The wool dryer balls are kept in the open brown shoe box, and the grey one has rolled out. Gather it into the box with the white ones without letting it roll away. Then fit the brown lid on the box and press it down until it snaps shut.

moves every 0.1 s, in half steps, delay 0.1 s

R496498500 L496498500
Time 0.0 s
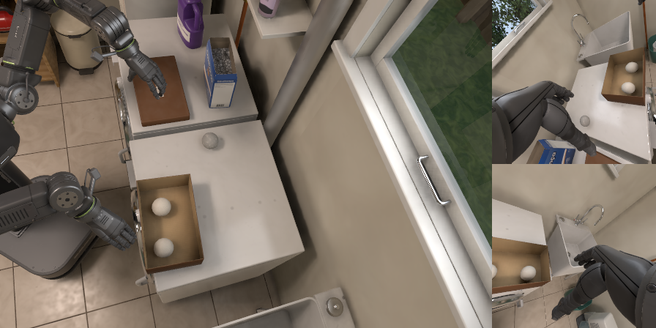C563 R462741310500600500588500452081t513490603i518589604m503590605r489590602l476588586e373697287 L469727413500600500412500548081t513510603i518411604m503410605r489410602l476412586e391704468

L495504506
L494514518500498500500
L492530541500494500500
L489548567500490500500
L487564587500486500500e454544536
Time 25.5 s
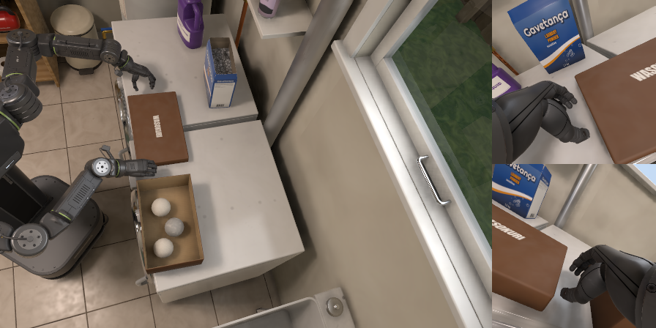C563 R468822388532591526593464511033t513516605i518562605m503562606r490563602l477565592e396784307 L455823478510595471406500467048t512491605i518430605m503430606r489430602l477428592e353779479

R492522517e506488521 L502522476e511474509
R492506519 L502506478e509478507
R493500513 L502500484e509478507
L499498490
Lt503501500
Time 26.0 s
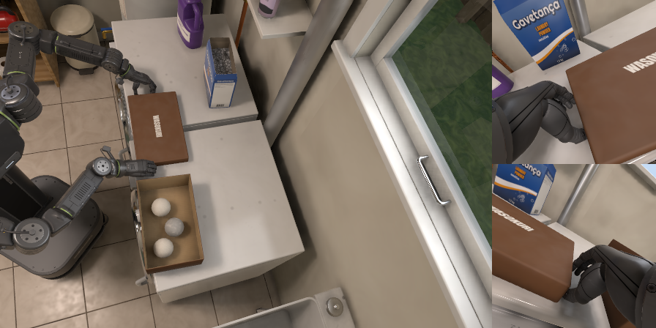C563 R467828391533591526593464510032t511517604i517562605m503562606r490563602l477565592e396783310 L455828474510595471406500466048t510491604i517430605m503430606r489430602l477428592e355772481

Rt503499500i501500500 Lt504501500
Li502502501
R495498506t504498501 Lt505502501
Rt505498501i502500500 L501498494t506502501
R495488508 L501488492
R497476508t506498500e500500504 L501476490t507503500i503502500
R500448502t506498500e502494498 L505450486t508503500
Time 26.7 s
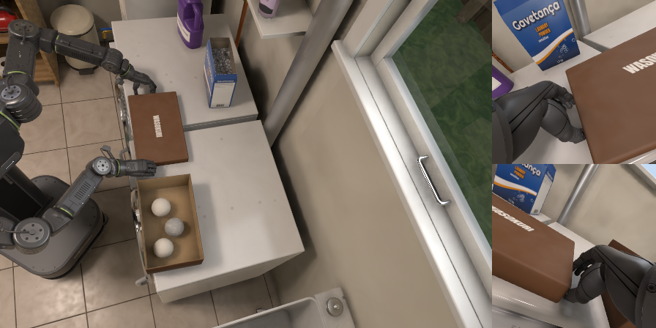C563 R467827391533591525593464510033t510516605i517562605m503562606r490563602l477565592e397783311 L456828474510595471406500466048t509490605i516429606m503430606r489430602l477428592e355771481

R507426495i502501500e505480490 L510426477t509503500
R518408480t507499500 L524408462i503503500
R528402465500500500500 L535402447498502498500t510503501
R533402449498500498500i503502501e511430467 L541404432t510503501i504503500e549482511
R532406437498500498500t508499501e508428463 L542408420t511503500e557486512
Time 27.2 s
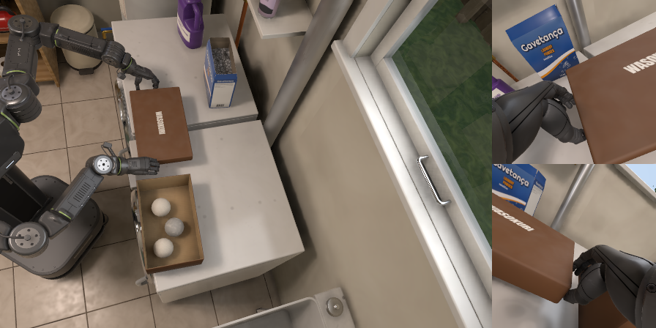C563 R471810386533591525593464510033t511516604i517562605m503562606r490563602l477565592e398777306 L460811468510595471406500466048t510491605i517430605m503430606r489430602l477428592e358766482

R530414425498500498500e499438450 L537416407498504500500e561488510
R523424414498500500500t509499500 L531426395t511502500e570486507
R516440405t509499500i503502500 L524442384t511502500e572490505
R510454397498500500500 L518454377t511502500
R505468392 L513468373498502498500t512502500
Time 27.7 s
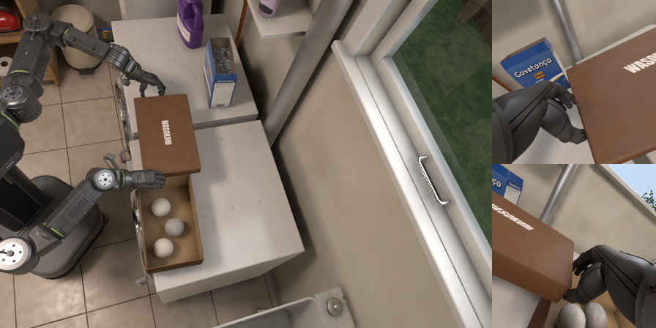C563 R478794365534592522593464509033t511516604i518562605m503562606r490563602l477565592e397764293 L468795448510595471405500467048t511491604i518430605m503430606r489430602l477428592e371763484

R501476390498500498500t509499500 L507478368
R499486389 L503486368
R497490387498500500500t510499501 L503490366t513502500
R499494387 L503494366
R501494388498500500500 L507494366t514502500
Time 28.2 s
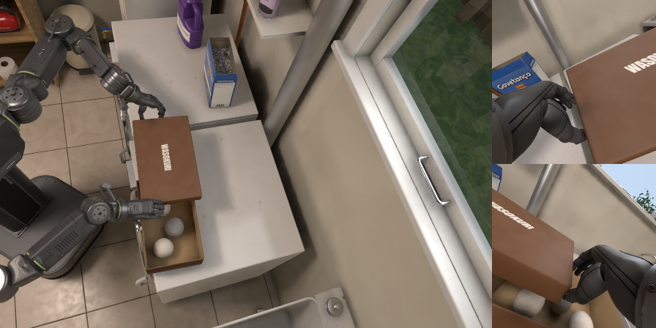C563 R480791341534592520593463508033t511516604i518562605m503562606r490563602l477565592e389760275 L470791424510595471405500468048t511491604i518430605m503430606r489430602l477428592e390760483

R503496388i502502500 L509496366498504498500
R505498394498500498500 L509498370
R504500418t511499500 L507500394t515502499i502502499
R501500448 L505498426e569490457
R499498470 L503498448
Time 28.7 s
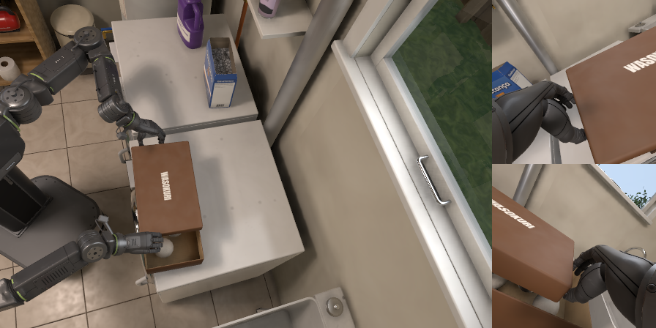C563 R482791313535592518593463508033t511517605i518563605m503562606r490563602l477565592e381759264 L473792396510595472405500469048t511491604i518430605m503430606r489430602l477428592e414759473

R500498478i502502501 L502498458t515502500
R500500478500500500500t512498500 L502500456t516502500
R500500476 L503498454i503503501
R501500470t512498499 L505498448e540460460
R505504448500500500500 L509498427t517502500e556444441
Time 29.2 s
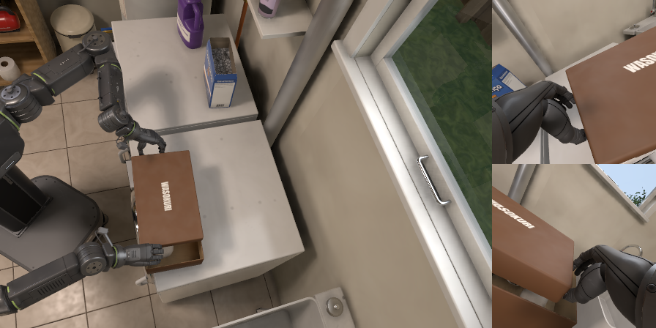C563 R483791306535592518593463508033t511516605i518563606m503562606r490563602l477565592e378758261 L474792389509595471405500469049t511491604i518430605m503430606r489430602l477428592e422756467

R509504431 L513500409e566438424
R511504435498500498500t513498500 L513500413
R507502454 L511500433t518502500
R502500484t513499500 L504498462
R498498504 L500496482i502503500
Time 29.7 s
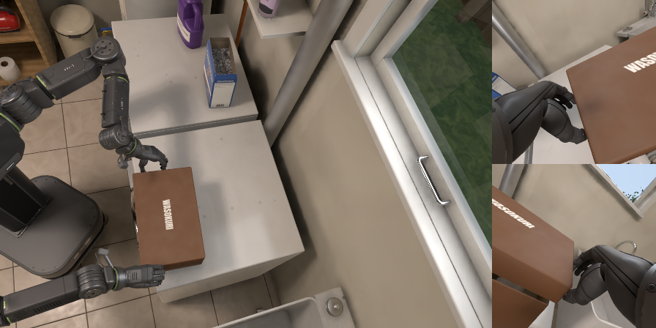C563 R485792290536592516593463508034t511516604i518562606m503562606r490563602l477565592e376759259 L477793373509595471405500469048t511491605i518430605m503430606r489430602l477428592e433746454

R497498512t514499500 Lt518502499
Lt519502499
L499494490
R497502512 L497492488500500498500e507488489
R495508512507498495500i502502500 L493488487505500494500e508472481
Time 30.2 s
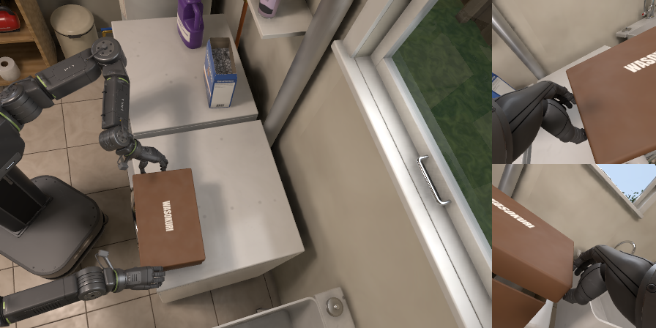C563 R485792289536592516592463508033t512516604i518562606m503562606r490563602l477565592e376759259 L477793373509595471405500470048t512491604i518430605m503430606r489430602l477428592e434746453

R493514511513498489500t515499501 L489484487509498489500e511464473
R493526511515498487500 L489492487509498487500e509458469
R493534511513498489500 L489502487509498487500t518501499e511464467
R497538514i502502500 L495516489i502503500e511478475
R498532518504498496500 L499522494
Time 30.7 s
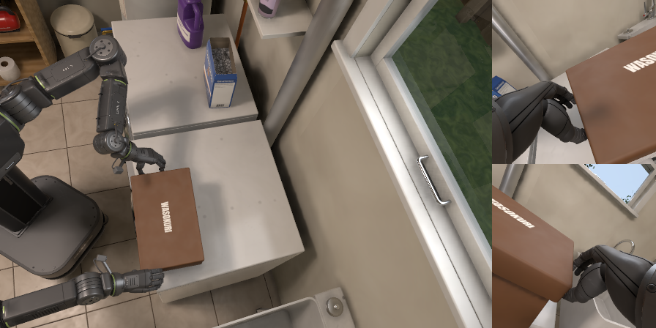C563 R485797289541588523590456506034t512516605i518563605m503562606r490563602l477565592e374763257 L475793372516596478405509470048t512491604i518430605m503430606r489430602l477428592e435740450

R502520522t516499499 L502518498
R503508526 L504508502t517501499
R505500527 L506500505
R505498527t516499499 L506498505
R504498524500500500500 L506498501t517501500
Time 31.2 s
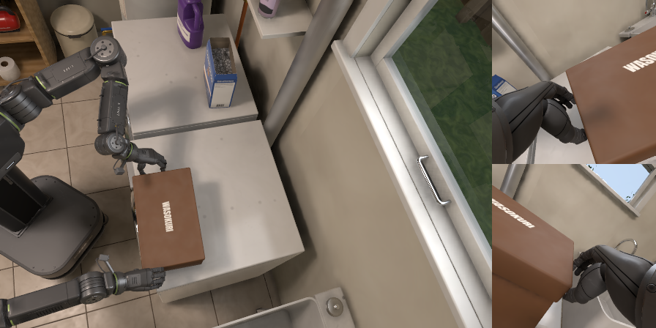C563 R486801291542588524589456506033t512516605i518563605m503562606r490563602l477565592e375766258 L476797374516596479405509470048t512491604i518430605m503430606r489430602l477428592e435740450

R502498520500500502500i502501500 L504500498496498500500
R502498518498500502500 L504504496494500501500i501503500
R500498518498500504500 L502504496494500503500t517501500
L503506494
R498498516498498504500 L503504494496498502500i502503500
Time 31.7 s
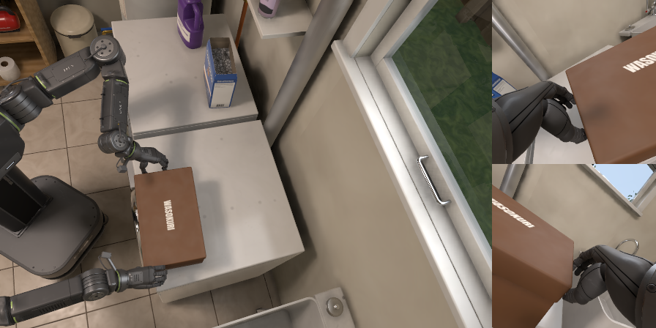C563 R487801292540589522590458506033t512516604i518562605m503562606r490563602l477565592e376766259 L477798375514596477405507470048t511491605i517430605m503430606r489430602l477428592e434742452

R498500516i501502501 L501506494496498502500t517501499
R500500516498500504500 L501504494494498503500
R500500516498500504500 L501506494t516501499
R500498516498500504500i501502500 L503504494494500503500
R498498516498500504500t516500500 L503506494t516501500
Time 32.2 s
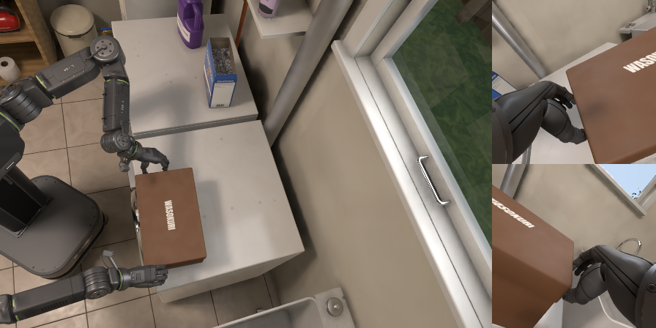C563 R487802292538590520591460507034t512516604i518562606m503562606r490563602l477565592e377765260 L478800376512596475405504469048t511491604i517430605m503430606r489430602l477428592e434743453

R498498516498500504500 L503506494494500501500
R498500516 L501508494496498502500
R498504516500500502500 L501510494496498502500
R499512514500500502500t515500499 L499514492
R499518514 L499516492t516501500
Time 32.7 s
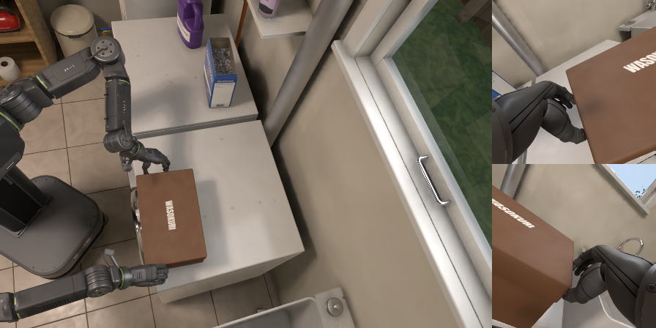C563 R487803293535592518592463508034t512516605i518562605m503562606r490563602l477565592e378764261 L478803376509596472405500469048t511491604i517430605m503430606r489430602l477428592e434745454

R499518514t515500499 L499514492498500500500
R497512512 L499510490
R497506512
Lt515501500
L499496492
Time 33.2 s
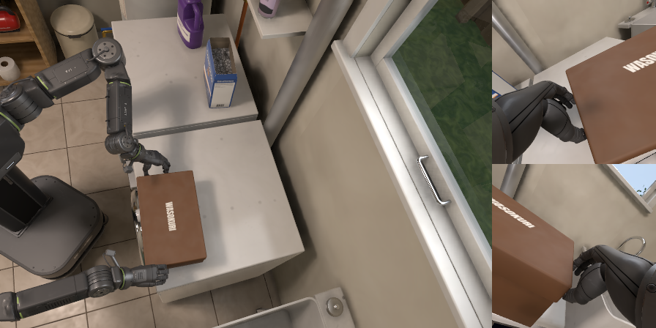C563 R487806293535592517593463509033t512516604i518562605m503562606r490563602l477565592e379766262 L478806376509596472405500469048t511491605i517430605m503430606r489430602l477428592e434746453

Rt514501500 Lt515501499i503503500
hold
R497498512t514497500i501506500m500504500r500503500l500503500 L499496494t515505499i503500500m500496499r500496500l500496500
R498496502t514496500i501507500 L496498502t515506499i503499500
R497494492r500503500 L493500509t515507500m500497500
R500494482t514496500i500505500 L492498519t514507500i502498500
R501494474t511497499i499500500 L491492525i499497500
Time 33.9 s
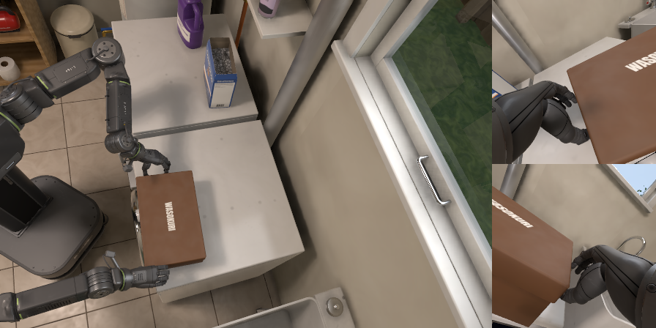C563 R487806292535592518593463509041t517513605i519569605m503566606r490566602l477567592e379766262 L478807378509595472405500470054t516494604i520429605m503426605r489426602l477424591e433747454

R499490470t507498499i499497500 L492474519t508503499i498498500
R495484467t502499500 L495450512t504502500i498499500
R482472462t492501501 L498422500502500500500t492499501
R470464459t489502500 L504408482504504500500t488495501i499504500m500503500r500503500l500503500
R456458459t490502500 L517428447512512501500t489489500i499505500m500505500r500505500l500505500e529442449
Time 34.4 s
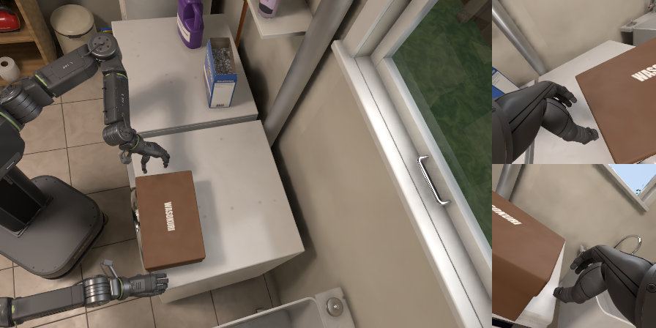C563 R487803285535592518593463508042t520511605i518566605m503566606r490566602l477568592e377765260 L477797381509595472405500470058t521498605i518427605m503427605r489426602l477425592e430748459

R449458465 L529458412518520502500i500505500m500505500l500504500
R447458467 L535484391522524502500t498497500i500504500m500505500r500505500l500500499
R449458467 L536496383522526502500t499500500i500501500m500501500r500504500l499500498
R447458469 L536500383522526502500t500488498i500507499m500504499l499500498
R447458471 L536500383520526502500t500498500i500501500m500502500l499496498e538472367
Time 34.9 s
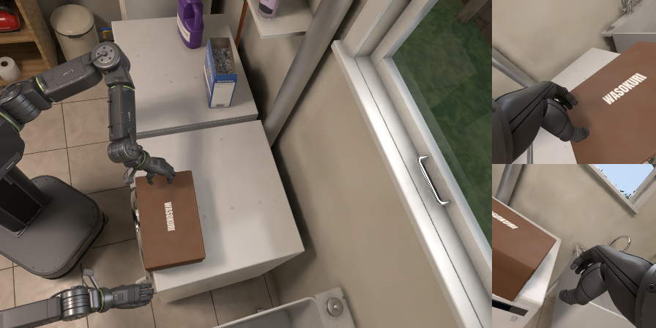C563 R477794277535592518593463508041t513513605i518566605m503566606r490566602l477568592e367761252 L483790363504598483401501483044t513489605i518433605m503433606r489433602l478431593e439735440

R451462471 L536502385520526502500t501490499i500506500m500504500l500500499
R458466476 L535510393518524500500t500504500i500498500m500500501
R470476483 L526534420514520499500t500504500i500498500m500499500
R479484490 L515554451508512499500
R488490497 L506554481
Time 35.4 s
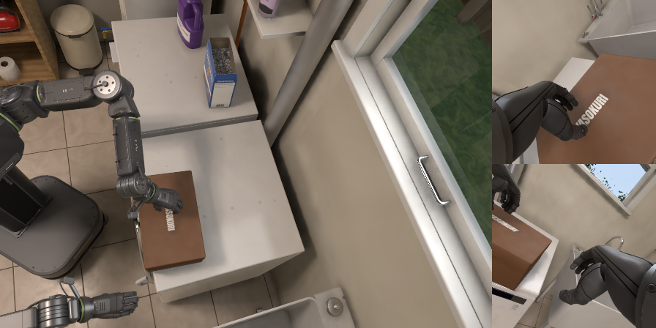C563 R467786270535592518593463508041t513513605i518566605m503566606r490566602l477568592e357757246 L492794338500600499400500503038t513485604i518435605m503435606r489434602l477432591e446732413

L502542496
L500528502
L500520502e501504492
L498520502e501504492
L500522502
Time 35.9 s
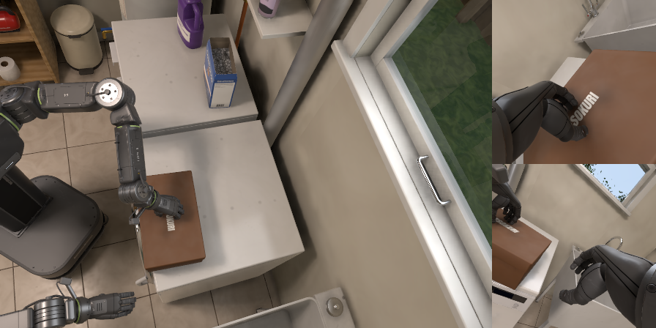C563 R466785270535592518593463508041t513513605i518566605m503566606r490566602l477568592e356757245 L492800337501600499400501504040t513486604i518434605m503434605r489434602l477432591e447736409

hold
Lt500501501
hold
Lm500501501
hold
hold
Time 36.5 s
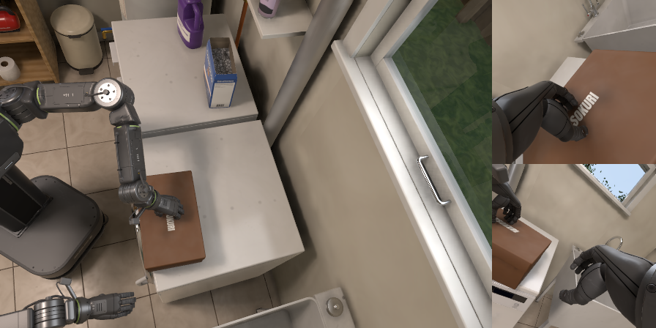C563 R466785270535592518593463508041t513513605i518566605m503566606r490566602l477568592e356757245 L492800337500600499400501504040t512487604i518434605m503434605r489434602l477432591e447736408

hold
R504500502 Lt501501501i500500501
R506502503
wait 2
R502500502 Lt501501501
hold
Li500499500
L498516502t501506500i500495499m501496500r500496500l500497500
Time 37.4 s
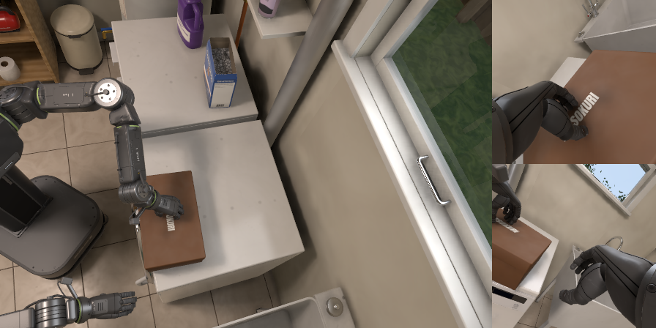C563 R466786271535592518593463508041t513513605i518566605m503566606r490566602l477568592e357757246 L492800336501600499400501504039t512486605i517435606m503434605r489434602l477432591e447736408

L498498502t501510500i500491499m501493500r500494500l500494500
L496472504t501511500i500490499m501492500r500494500
L487438509t501512500i500496500m500492501
L472414517t500503499i500501500m500497500
L453412527t499498500m499501500l500499500e480452534
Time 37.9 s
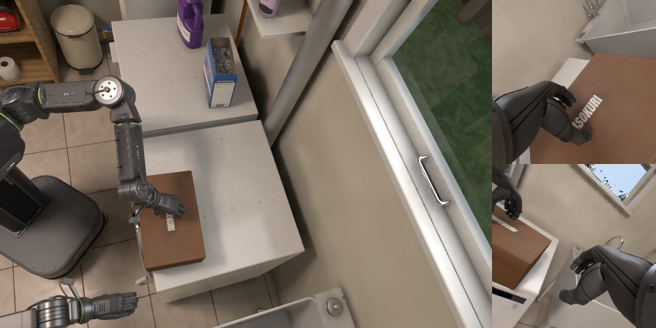C563 R467786270535592518593464508041t513513605i518566605m503566606r490566602l477568592e357757246 L492796337500600500400500504057t513496605i518426605m504427606r489428602l477427591e446734410

L442422534e472442537
L440430538t500497500e466438539
L444442535e467444533
L457456528e472456523
L470472517e481472512
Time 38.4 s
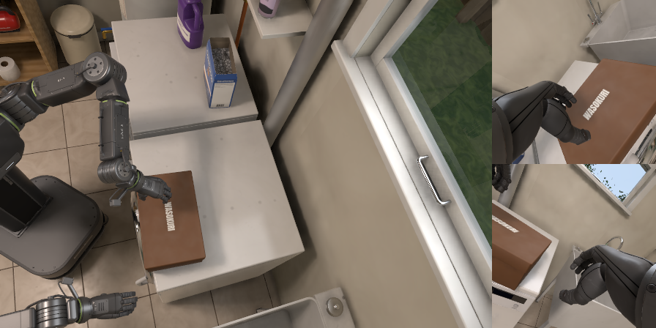C563 R467786271535592518593463508041t513513605i518566605m503566606r490566602l477568592e357757246 L480778344501600499400501504053t513493605i517428605m503427606r489427602l477425591e440722419

Le490486503
L494496503
hold
hold
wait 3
L498500504
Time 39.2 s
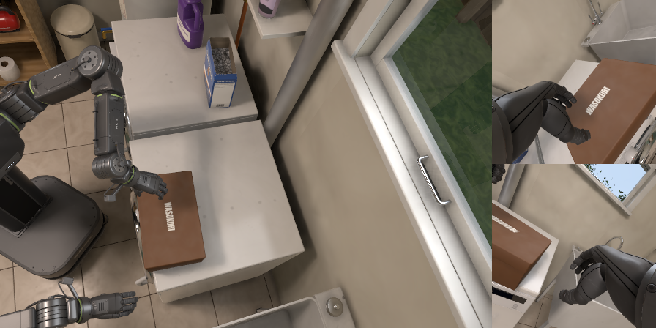C563 R467786271535592518593463508041t513513605i518566605m503566606r490566602l477568592e357757246 L477776346500600500400500504053t513493605i517428605m503427606r489427602l477425591e437718421

hold
hold
hold
hold
hold
hold
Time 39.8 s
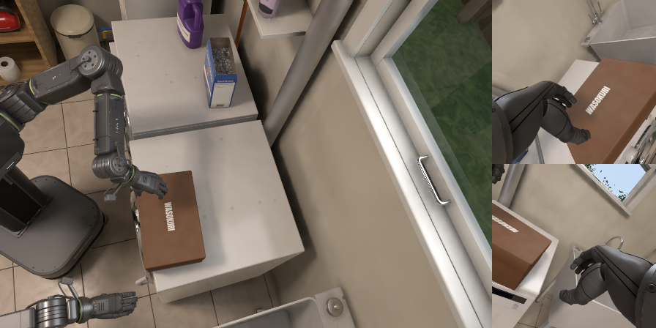C563 R467786271535592518593463508041t513513605i518566605m503566606r490566602l477568592e357757246 L477776346500600500400500504053t513493605i517428605m503427606r489427602l477425591e437718421

hold
hold
hold
hold
hold
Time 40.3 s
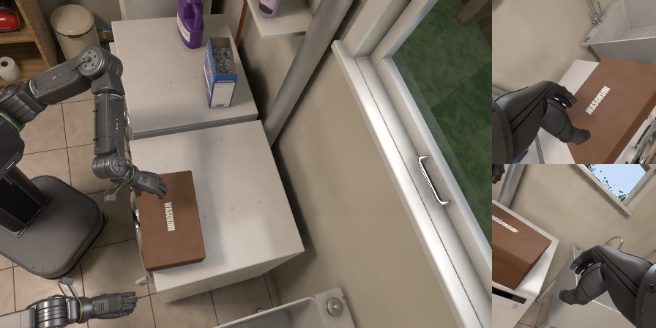C563 R467786271535592518593463508041t513513605i518566605m503566606r490566602l477568592e357757246 L477776346500600500400500504053t513493605i517428605m503427606r489427602l477425591e437718421

done
